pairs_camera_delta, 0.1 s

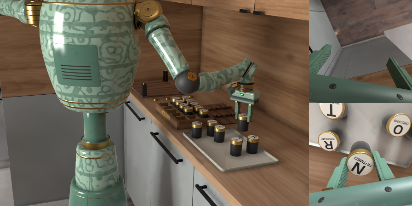R 378 62 1633, 1 96 29, -72 -20 66, 47. L -533 -333 2078, -1 95 30, -98 -7 19, 110. Base. Camera 674, 1 -95 -30

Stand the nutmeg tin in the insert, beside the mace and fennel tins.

R: position x=-20 y=-27 z=+19 rotation rx=+0.0 ry=-2.1 rz=-0.1 grip=-6 | L: position x=+0 y=+0 z=+0 | base forward=+0 left=+0 turn_left=+0.0
